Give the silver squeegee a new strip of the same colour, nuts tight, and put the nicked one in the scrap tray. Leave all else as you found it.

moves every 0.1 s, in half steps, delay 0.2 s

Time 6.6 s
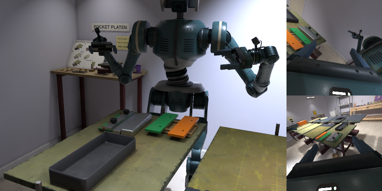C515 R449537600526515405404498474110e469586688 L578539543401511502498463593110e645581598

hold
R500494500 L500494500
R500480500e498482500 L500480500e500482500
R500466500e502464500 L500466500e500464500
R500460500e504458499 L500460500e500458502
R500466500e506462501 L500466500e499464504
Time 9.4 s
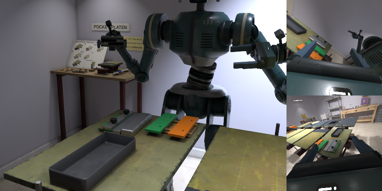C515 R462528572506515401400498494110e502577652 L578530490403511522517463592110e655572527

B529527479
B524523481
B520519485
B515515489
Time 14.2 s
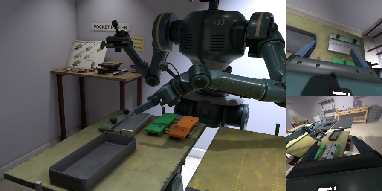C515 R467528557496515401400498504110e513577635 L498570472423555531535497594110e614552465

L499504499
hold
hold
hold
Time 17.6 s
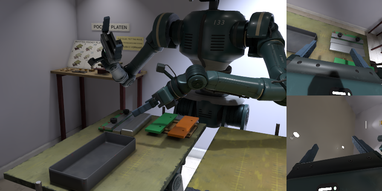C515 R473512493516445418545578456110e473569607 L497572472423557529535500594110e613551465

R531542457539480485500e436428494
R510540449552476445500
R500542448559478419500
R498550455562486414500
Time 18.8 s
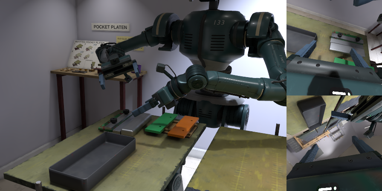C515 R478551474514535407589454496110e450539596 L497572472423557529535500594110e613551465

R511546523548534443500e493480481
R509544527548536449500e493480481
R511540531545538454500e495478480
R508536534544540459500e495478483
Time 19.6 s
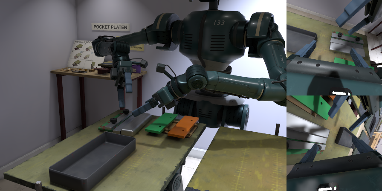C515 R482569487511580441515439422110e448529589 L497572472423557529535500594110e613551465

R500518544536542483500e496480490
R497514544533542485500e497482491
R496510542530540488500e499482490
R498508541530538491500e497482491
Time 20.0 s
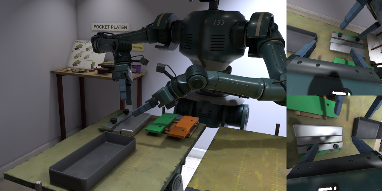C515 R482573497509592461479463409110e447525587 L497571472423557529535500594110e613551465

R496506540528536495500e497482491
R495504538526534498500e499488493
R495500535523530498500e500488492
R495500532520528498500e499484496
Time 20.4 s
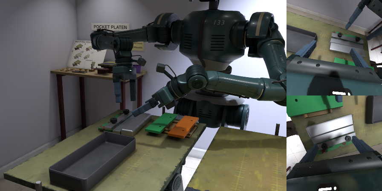C515 R481574506505598479452484414110e447522585 L497571472423557529535500594110e613551465

R495498530517526500500
R495498527516522502500
R497498523514518503500
R497498517511516503500
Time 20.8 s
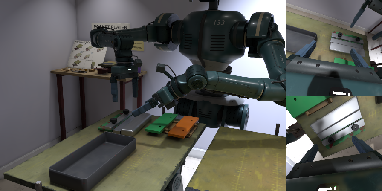C515 R480574513502600492436495423110e447519584 L497571472423557529535500594110e613551465

R497498514510514502500e499492499
R497498511507510502500e499486499
R498498507504506502500e500492497
hold
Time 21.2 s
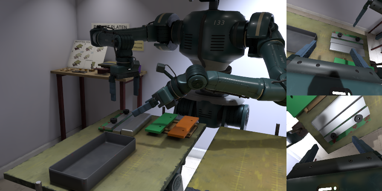C515 R480573516500600499428500431110e446517584 L497571472423557529535500594110e613551465

hold
R500500500
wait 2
R500510500500502500460 L494508503499500499460
R500518503500502500460 L489516505499500499460
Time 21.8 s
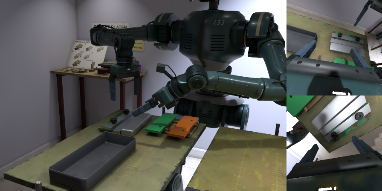C515 R480573517500600500427500431110e447517583 L497571472423557529535500594110e613551465

R499522501500500500460 L487518507500500500460
R500522500500500500460 L489516505500500500460
R501522499500500500460 L489516503500500500460
R500522500500500500462 L487518504500500500460
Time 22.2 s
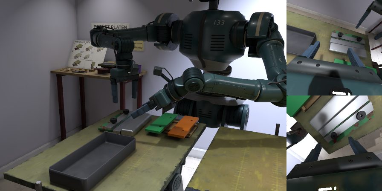C515 R480578517500600500427500432080e447519584 L495575473423558529535500594081e611552466

R501524501 L487518507500500500460
R501522501 L489518505500500500460
R500512500 L489518505500500500460
L489516505500500500460
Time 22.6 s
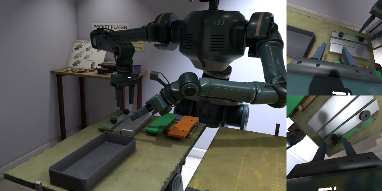C515 R480583517500600500427500432044e447521584 L492579474423558529535500594045e608554467

L491510503500500500464
hold
hold
hold
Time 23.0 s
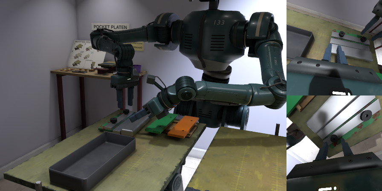C515 R480583517500600500427500432042e447521584 L490582475424558529535500594009e606555468

R504512493 L491520503
R509526489 L483540505
R506528492 L486542505
R503522497 L496536501
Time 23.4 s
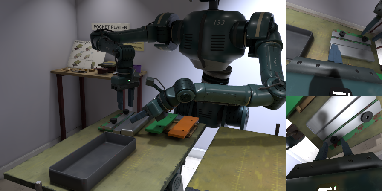C515 R481586516500600500427500432042e447523582 L488586475424558529535500594000e604556470

R500512500 L500534500
L503538500
L506542500
hold
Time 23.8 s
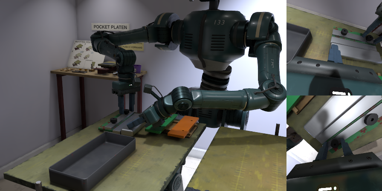C515 R481589516500600500427500432042e448524581 L487589476422555529535501594000e604558472

hold
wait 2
R496502496
hold
hold
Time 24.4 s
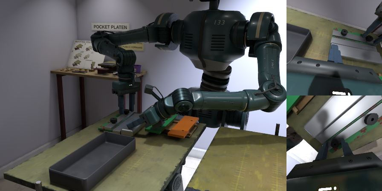C515 R481589516500600500427500432042e448524581 L487589476421554529535501594000e604559472

hold
R497502497501500499460
R497502497501500499460
R497500497500500500464
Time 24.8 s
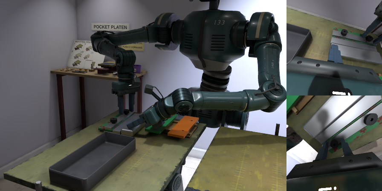C515 R481589515500600500427500432037e448524581 L487589476421554529535501594000e604559472

hold
hold
hold
R497500497500474500500 L507544499
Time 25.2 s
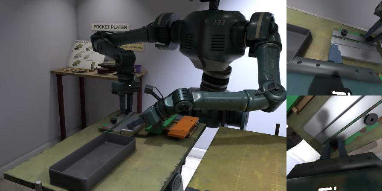C515 R481589515500600500427500432023e448524581 L487589476421554529535501594000e604559472

R497500497500426500500 L507548499
R497500497499394499500e499486499 L508550500
R497500497499384499500
R496500496500384500500 L508552500
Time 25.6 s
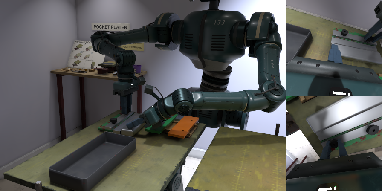C515 R481589516500600500467500406023e447523581 L487589475420553529535502594000e604559472

R496500496500384500500
R496500496500382500500e499490499
R497500494500382500500
R497500494500382500500
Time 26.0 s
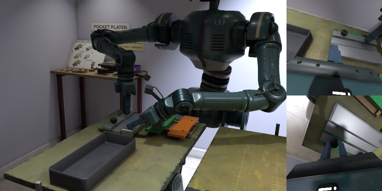C515 R481589516500600500553500415023e447521581 L486589475420553529535502594000e604559472

R497500494500382500500e500490494
R497500494500384500500
R497500494500384500500
R499500493500382500500
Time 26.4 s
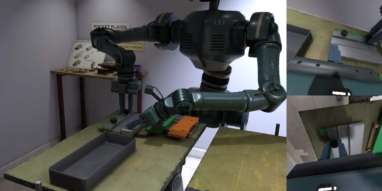C515 R481589516500600500599500488023e447520580 L486589475420553529535502594000e604559472

R499500493500382500500e500490494
R499500493500382500500
R499500493500382500500
R499500493500382500500e499490499
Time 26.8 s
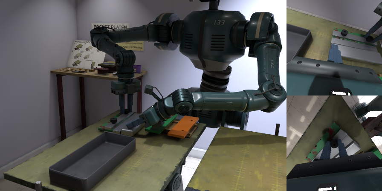C515 R480589516499600500572500570023e447519580 L486589475420553529535502594000e604559472

R500500494499382499500
R500500494501382499500
R500500494501382499500e499490499
R500500494500382497500
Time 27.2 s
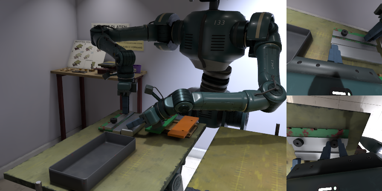C515 R480589515499600500490500599023e447517580 L486589475420553529535502594000e604560472

R499500496501382499500
R500500497501382499500e500494497
R500500497501382499500
R500500497501384499500
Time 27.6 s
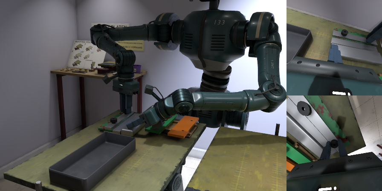C515 R481589515499600500416500554023e447516579 L486589475420553529535502594000e604559472

R497500497501382499500e500492497
R497500497501410499500
R497500497501458499500
hold
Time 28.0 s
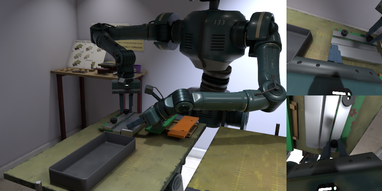C515 R481589515500600500403500476023e447515579 L486589475420553529535502594000e604559472

R497502497500498500500
hold
hold
R497500497501550499511
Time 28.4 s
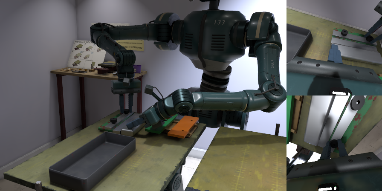C515 R481589515500600500404500471023e447515579 L486589475420553529535502594000e604559472

R497500497500600500500e500500500
R497500497500616500500
R497502497501618499500
R496504498501618499500
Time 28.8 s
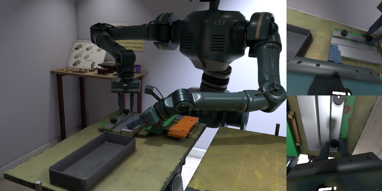C515 R481588515500600499404500529034e447515579 L486589475420553529535502594000e604560472

R496504498500616500500e501502499
R497504497500616500500
R497502497500618500500
R496504498501618499500
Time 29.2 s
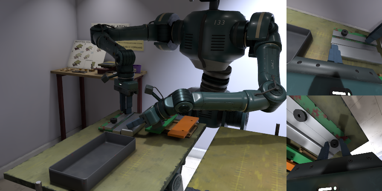C515 R481588515500600499463501593034e447516580 L487589475420553529535502594000e604559472

R497502497501618499500e500502500
R497504497501618501500
R499502496501616501500
R497502497501616499500
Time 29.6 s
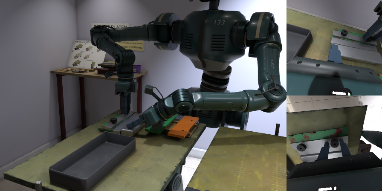C515 R480588515499600500550501586034e447518580 L486589475420553529535502594000e604559472

R497504497500618500500e498502504
R497504497500618500500
R499502496500616500500
R497502497500616500500e498502504
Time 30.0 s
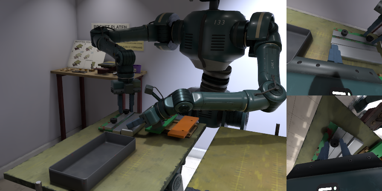C515 R481588515499600500599501515034e447519580 L486589475420553529535502594000e604559472

R497502497500618500500
R497502497501618499500
R497504497501618499500
R497504497500616500500e500504503
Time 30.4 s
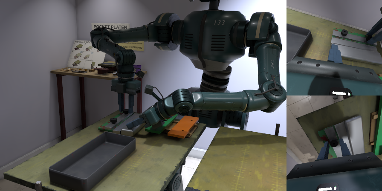C515 R481588515500600500573500432034e447521580 L486589475420553529535502594000e604559472

R497504497500618500500
R497502497500618500500
R497502497500616500500
R497502497500616500500e500504503
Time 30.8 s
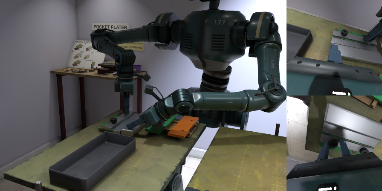C515 R481588515500600500492500400034e447522581 L487589475420553529535502594000e604559472

R497504497500610500500
R497504497501568499500
R497504497501522499500
hold
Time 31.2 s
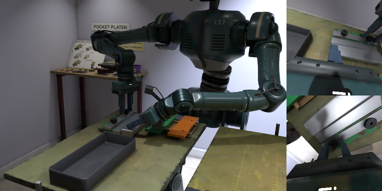C515 R480588515500600500428500431034e448524581 L487589475420553529535502594000e604559472

R499502496500500500500
hold
R497502497
hold
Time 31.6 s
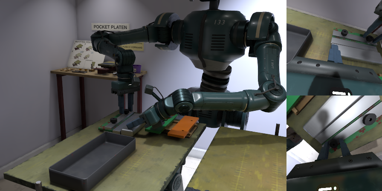C515 R481588515500600500427500432034e448524581 L486589475420553529535502594000e604559472

hold
R497504497
hold
hold
R497504497
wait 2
R497504497500450500466
R497504497500400500500e499492499
R499502499501384499500
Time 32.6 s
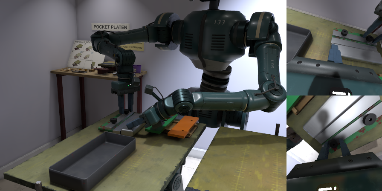C515 R481589515500600500438500422033e448524581 L486589475420553529535502594000e604559472

R496502496500384500500
R496502496500382500500e499488499
R496502496499382499500
R496502496499384499500
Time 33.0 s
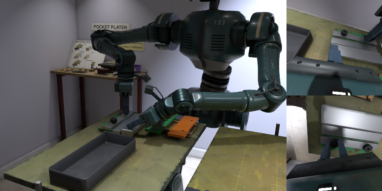C515 R481589516500600500522500402023e447522581 L486589475420553529535502594000e604559472

R496502496500384500500
R496502496500382500500e500488494
R497502494501382499500
R497502494501384499500
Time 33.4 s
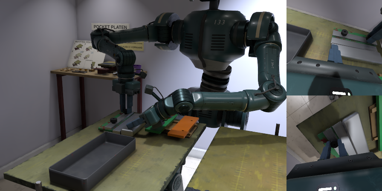C515 R481589516500600500590500456023e447520580 L486589475420553529535502594000e604559472

R497502494499382499500
R497502494499382499500e500490497
R497502494500382500500
R497502494500382500500
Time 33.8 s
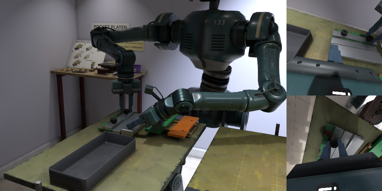C515 R481589516499600500590500543023e447519580 L486589475420553529535502594000e604559472

R499502496501384499500
R499502496501384499500e499488499
R499502496501382499500
R499502496501382499500
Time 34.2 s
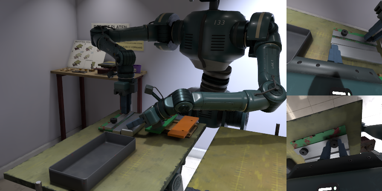C515 R480589516499600500523500597023e447517580 L486589475420553529535502594000e604559472

R499502496501384499500
R499502496501384499500
R497502497501382499500e500492497
R497502497501382499500
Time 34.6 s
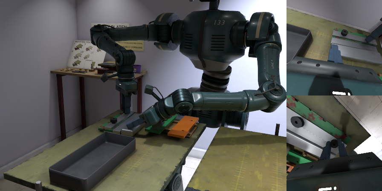C515 R481588515500600500439500579023e447517580 L486589475420553529535502594000e604559472

R497502497501382499500
R497502497500382500500e500488497
R497502497500392500500
R497502497501432499500
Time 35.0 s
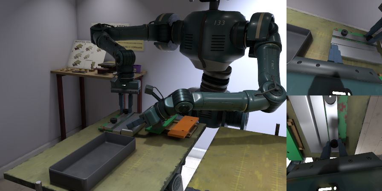C515 R481588515500600499400500501023e447515579 L486589475420553529535502594000e604559472

hold
hold
hold
R497502497501550499511
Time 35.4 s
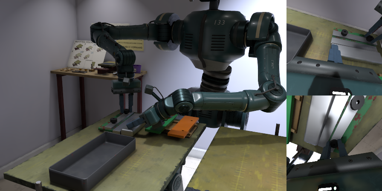C515 R481588515500600500404500471023e447514579 L487589475420553529535502594000e604559472

R497502497500600500500
R497502497500616500500
R497502497501616499500e500502500
R497502497500616500500
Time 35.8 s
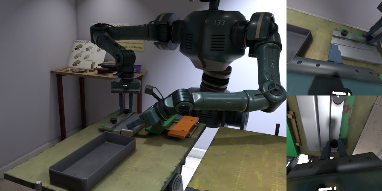C515 R481588515500600499405500530023e447516579 L486589475420553529535502594000e604559472

R499502496500618500500
R497504497501618499500e500504500
R497504497501618499500
R497502497500618500500
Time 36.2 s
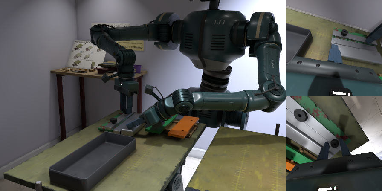C515 R481588515500600500464500593034e447516579 L486589475420553529535502594000e604559472

R497502497500616500500
R497502497500616500500e500502500
R497504497501616499500
R497504497501618499500
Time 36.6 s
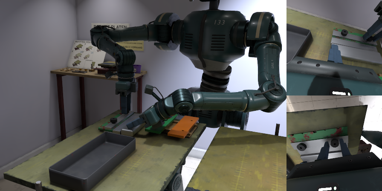C515 R481588515499600499550501587034e447518580 L486589475420553529535502594000e604559472

R497504497501618499500e500502500
R497502497500616500500
R497502497501616501500
R499504499501618499500
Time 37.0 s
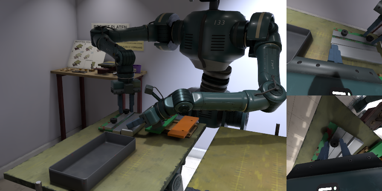C515 R481588515500600500599500515034e447519580 L486589475420553529535502594000e604560472

R499504496500618500500
R497504497500616500500e501504499
R497502497500616500500
R497502497501618499500
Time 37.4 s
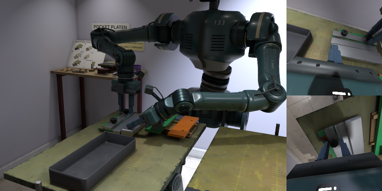C515 R481588515500600500573500432034e447521580 L486589475420553529535502594000e604559472

R497504497501618499500e500506503
R497502497500616500500
R497502497500616500500
R497504497500618500500e500506503
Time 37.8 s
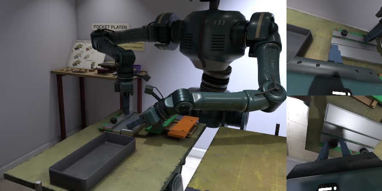C515 R481588515500600500493500400034e447522581 L486589475420553529535502594000e604559472

R497504497500610500500
R497502497500566500500
R497502497501522499500
R497504497501504499500
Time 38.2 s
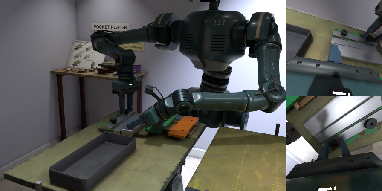C515 R481588515500600499428500431034e448523581 L486589475420553529535502594000e604560472

hold
hold
R497502497500450500466
R499502499500400500500e499488499
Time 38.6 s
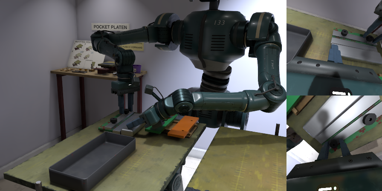C515 R481588515500600500426500432034e448524581 L486589475420553529535502594000e604560472

R499502499500384500500
R496502496500382500500
R496502496500382500500
R494502494500382500500e499490499
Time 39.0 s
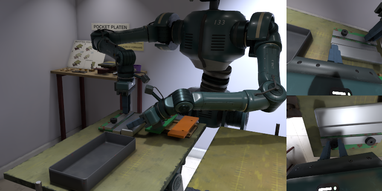C515 R481588516500600500499500400023e447522581 L487589475420553529535502594000e604559472

R494502494500382500500e499490499
R494502494500384500500e499490499
R494502494500384500500e500494497
R496502493500382500500e499490499
